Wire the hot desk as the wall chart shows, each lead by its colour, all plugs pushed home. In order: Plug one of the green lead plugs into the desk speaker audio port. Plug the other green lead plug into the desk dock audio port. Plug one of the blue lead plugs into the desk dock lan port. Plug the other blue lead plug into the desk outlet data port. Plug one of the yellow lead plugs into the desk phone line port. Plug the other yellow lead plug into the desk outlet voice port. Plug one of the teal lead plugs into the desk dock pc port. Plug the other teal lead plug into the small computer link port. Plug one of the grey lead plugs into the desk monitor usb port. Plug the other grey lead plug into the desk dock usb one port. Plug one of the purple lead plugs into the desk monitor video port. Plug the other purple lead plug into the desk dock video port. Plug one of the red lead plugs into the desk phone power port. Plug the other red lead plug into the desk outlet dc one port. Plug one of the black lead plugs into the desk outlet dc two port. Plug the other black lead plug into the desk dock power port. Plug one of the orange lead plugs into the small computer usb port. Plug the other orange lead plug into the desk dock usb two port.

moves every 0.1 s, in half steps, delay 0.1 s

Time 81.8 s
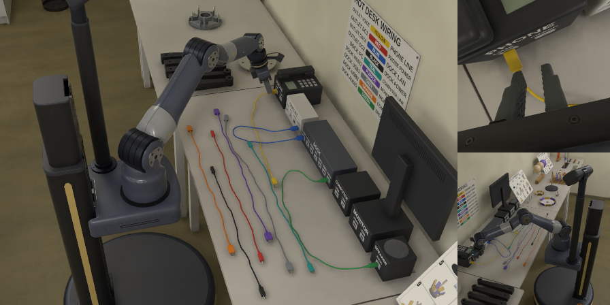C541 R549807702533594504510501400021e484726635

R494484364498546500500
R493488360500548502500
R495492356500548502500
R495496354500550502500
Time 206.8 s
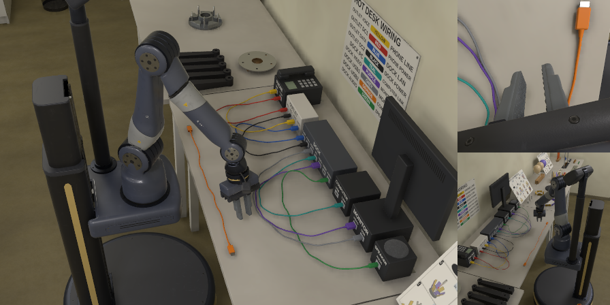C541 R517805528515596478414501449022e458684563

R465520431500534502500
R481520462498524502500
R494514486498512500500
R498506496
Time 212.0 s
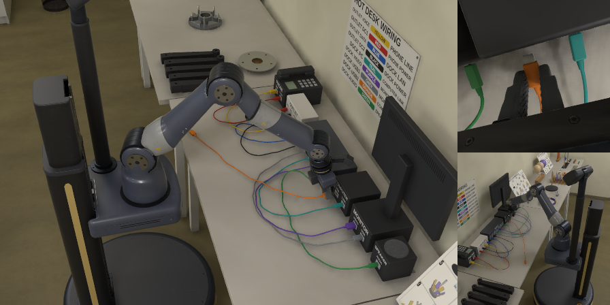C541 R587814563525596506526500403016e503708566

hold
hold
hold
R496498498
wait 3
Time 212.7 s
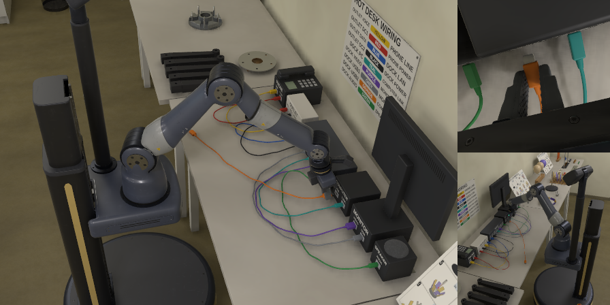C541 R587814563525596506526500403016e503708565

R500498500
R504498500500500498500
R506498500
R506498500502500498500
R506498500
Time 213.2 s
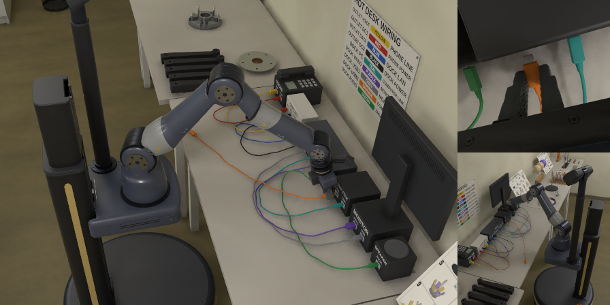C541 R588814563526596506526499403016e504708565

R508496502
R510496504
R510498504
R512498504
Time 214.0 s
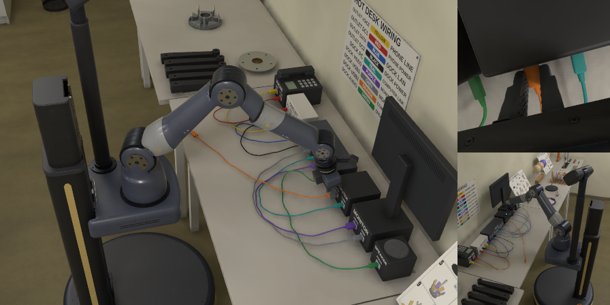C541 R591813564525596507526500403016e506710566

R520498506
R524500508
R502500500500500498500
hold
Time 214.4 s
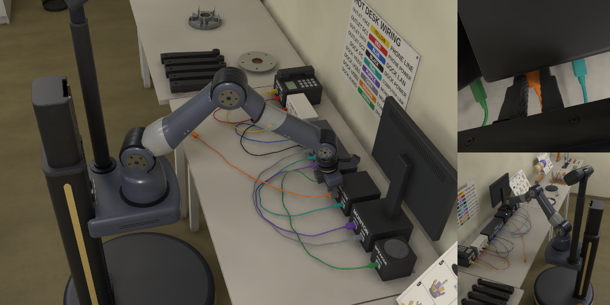C541 R592813564524597506525500403016e507712566

R500500500502500496500
R502500502
hold
hold
R500500500500498496500
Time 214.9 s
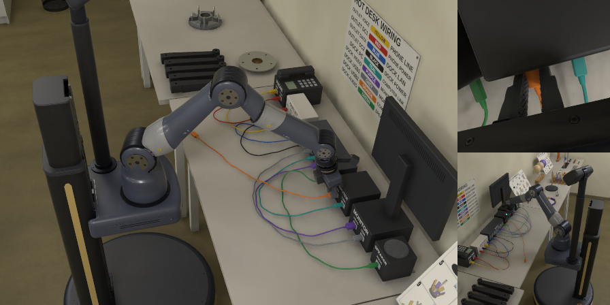C541 R592814564525597507525500403016e506711566

R498500500
hold
hold
R496498500500500500510
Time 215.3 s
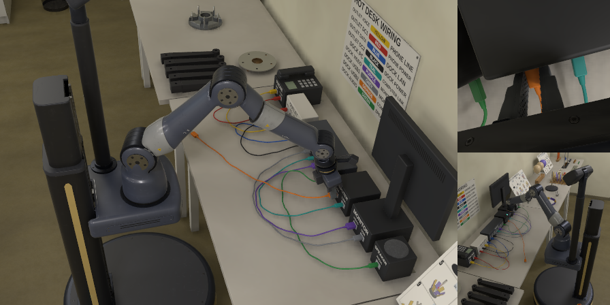C541 R592814564527596507526500403016e505710566

R496498500500500500508
R498498500
hold
R494494498502498500500
R488484498500494500500
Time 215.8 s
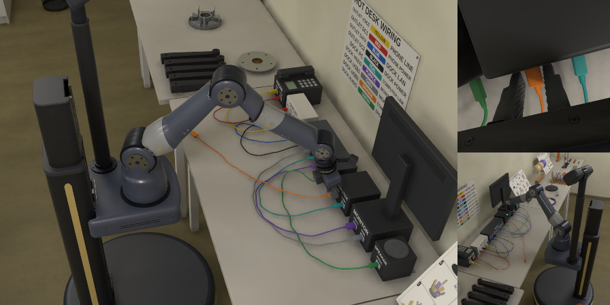C541 R591814564527596507526500403024e505710566

R470472505500486500500
R448464519500474500500
R425466539500464500500
R407476562500456500500
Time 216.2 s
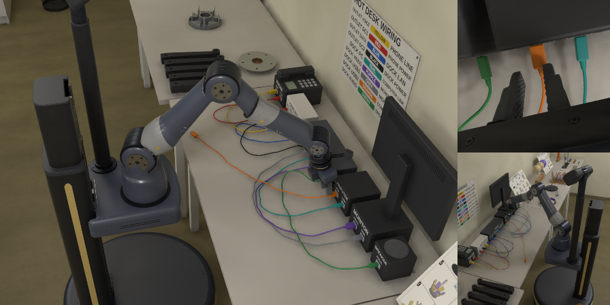C541 R585809565526596510536500407024e500705566

R395484574500450500500
R389488580500448502500
R387492580500448502500
R385496584500446502500
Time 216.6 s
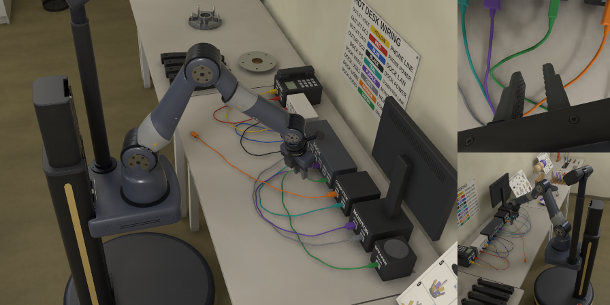C541 R564805580521596518567500425024e486694570

R385498584500446502500
R386498586500446500500
R382498588500446500500
R382498586500446502500
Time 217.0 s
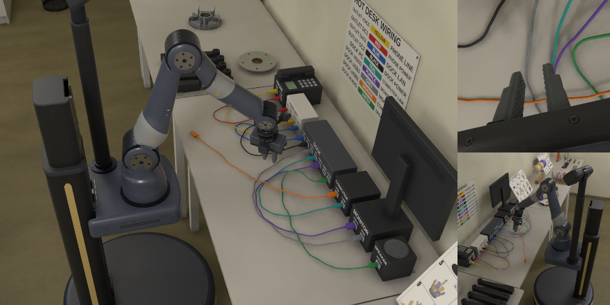C541 R539804599512596524590499457024e472688576

R384498586500446502500
R384500586502446502500
R384500586502446502500
R387502584500446502500
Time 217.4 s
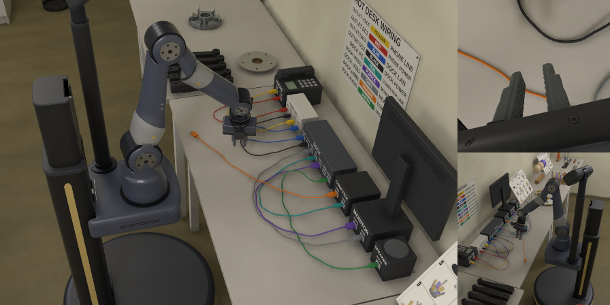C541 R514804617501596526600500496024e461684580

R389504582500448500500
R389504582502448500500
R399508574502450502500
R419516559500454502500
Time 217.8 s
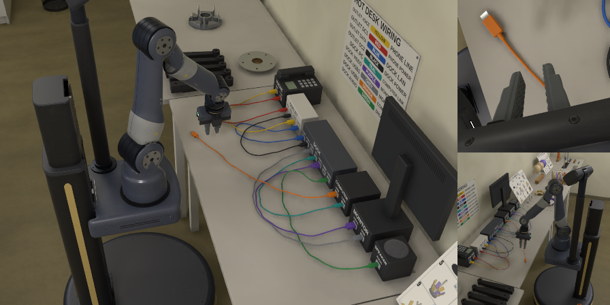C541 R490805635492597525594499535024e454684584

R443520543500462502500
R470520525502472502500
R490514510502484502500
hold
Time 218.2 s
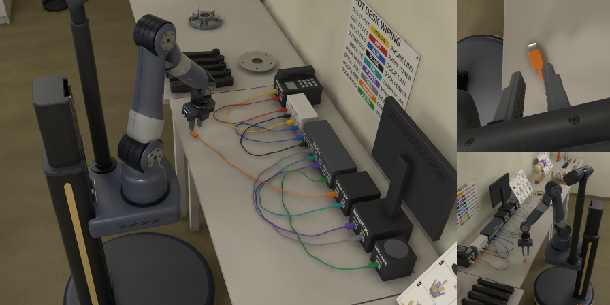C541 R477809645484597521580500560024e455685591

hold
hold
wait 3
R502500498
hold
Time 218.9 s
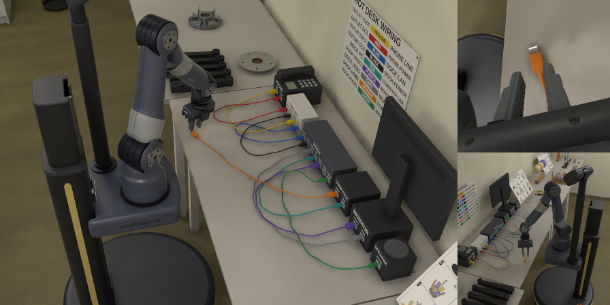C541 R477809645483596521578500562024e455685592

hold
hold
R500512502500500498500
R502526504500498498500
R502538504
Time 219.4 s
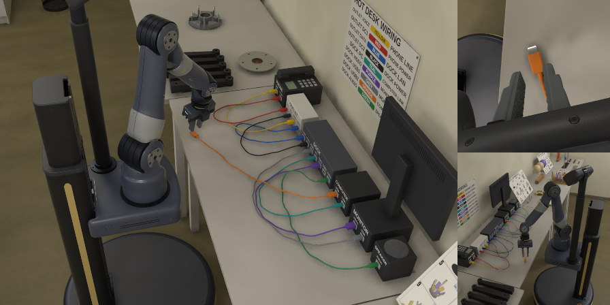C541 R477810645484596521578500562024e456686593

R500538504
R498530504498500500500
R498520504
hold
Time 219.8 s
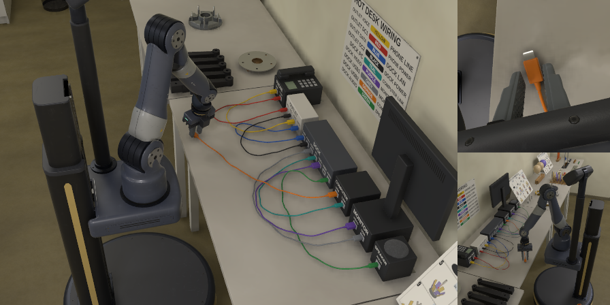C541 R477818646484597520578500563024e460689599

hold
hold
hold
R498500498500500500476
hold
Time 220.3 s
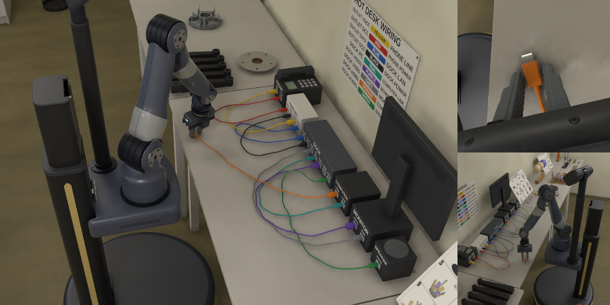C541 R477819647484597520578500563024e461689601

hold
hold
R500496498
R500488498502502500500
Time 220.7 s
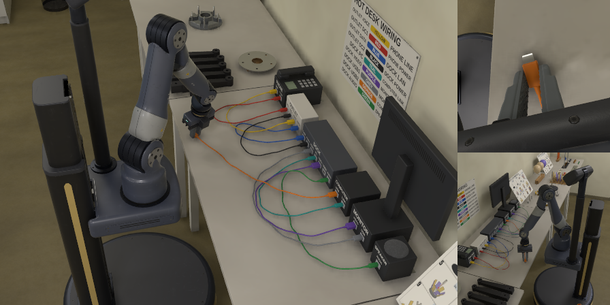C541 R477819647484597520578500563016e461689601

R502476498502504500500
R504460496500508500500
R510448492500514500500
R532450479500526500500
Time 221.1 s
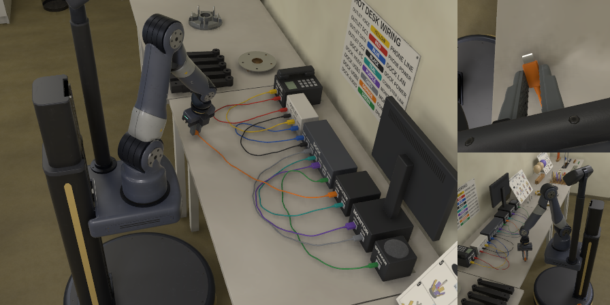C541 R477814646485597521580500560016e458687596

R559460465500536500500
R585474450500546500500
R601484440500552500500
R611490436500556500500
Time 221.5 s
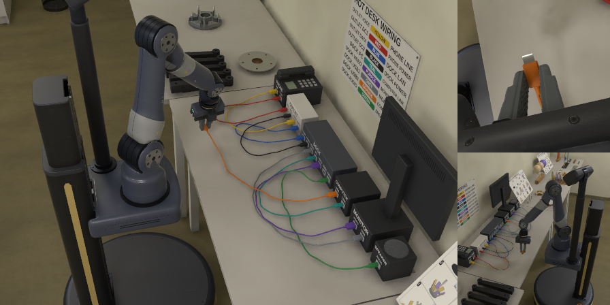C541 R489806640490597524593500538016e456684587

R613494434500558500500
R615498432500560500500
R615500434498558498500
R617500434498558498500
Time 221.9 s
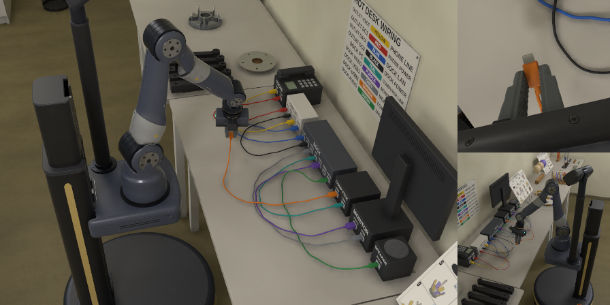C541 R513804626500596527600501495016e462685583

R617500432500560498500
R617500432500560498500
R617500432500560500500
R617502432500560500500
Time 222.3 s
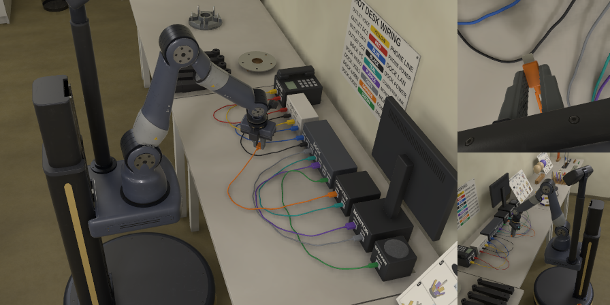C541 R537804612512596524589501454016e472688581

R615504434500558498500
R611506436500556498500
R607508438500554498500
R595514448500550498500
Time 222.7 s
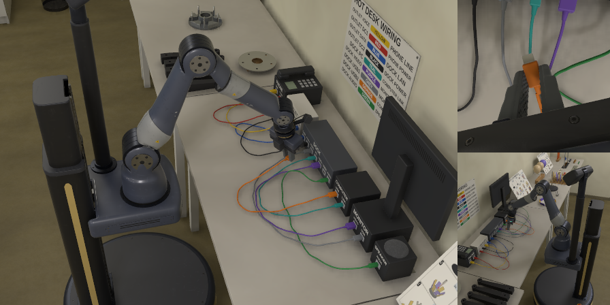C541 R562805597521596517561501421016e485694578

R577522461498544498500
R552528477498532498500
R528532492500522500500
R512526500500514500500
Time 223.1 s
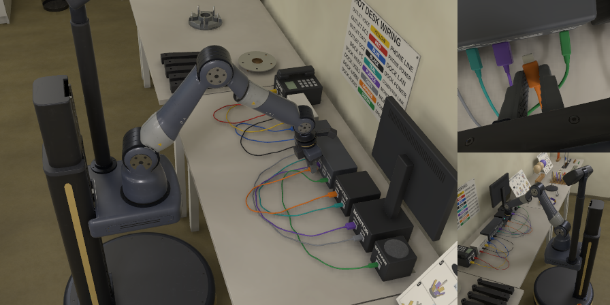C541 R579809588525596509533500405016e496702577

R506518502500508498500
hold
hold
hold
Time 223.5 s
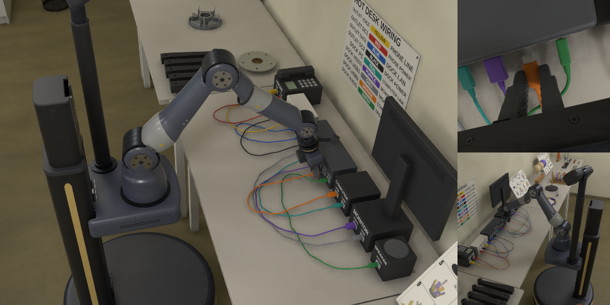C541 R581814589526596507526500403016e499704577

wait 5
R500498500500502502500
R502498500
R504500502500502500500
R506500502500502500500
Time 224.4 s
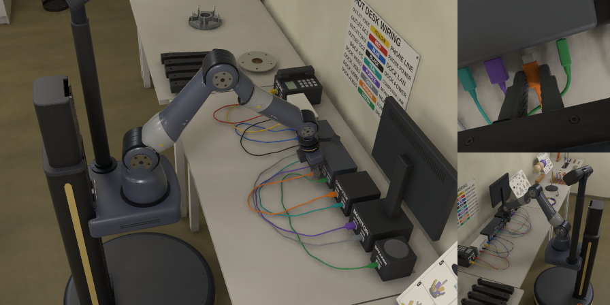C541 R581814589525597507525500403016e500705578

R508498502
R508498502
R508498502
R510500502
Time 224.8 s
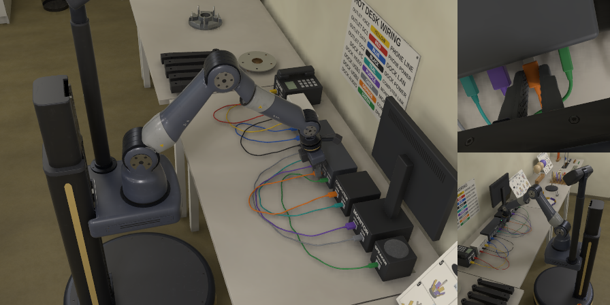C541 R583814589525597506524500403016e501706578

R514500504
R516500504
R518500504
R522500506
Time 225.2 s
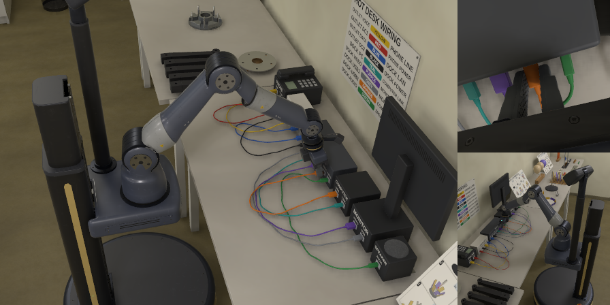C541 R584813590524597506524500403016e502707578

R520500506
R524500506
R502500500502500496500
hold
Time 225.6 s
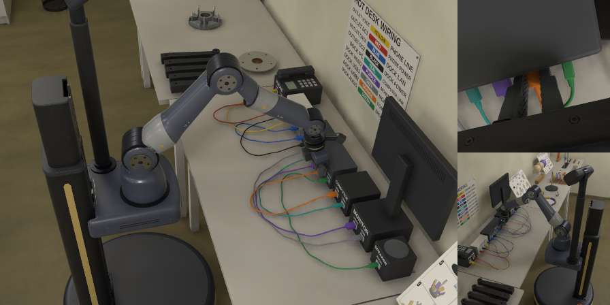C541 R585813590522597506524500403016e503708579

hold
R502500500
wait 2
R500500500500500496500
R498500498
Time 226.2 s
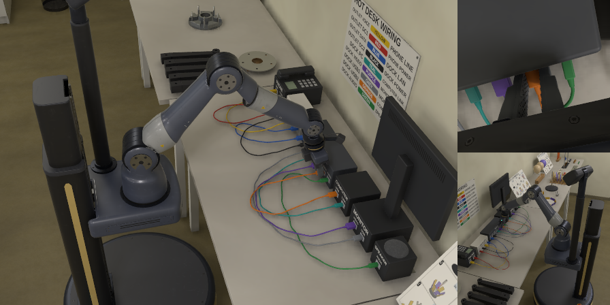C541 R585814590524597507524501403016e502707578

hold
hold
R496498498500502502510
R496498498500502502508
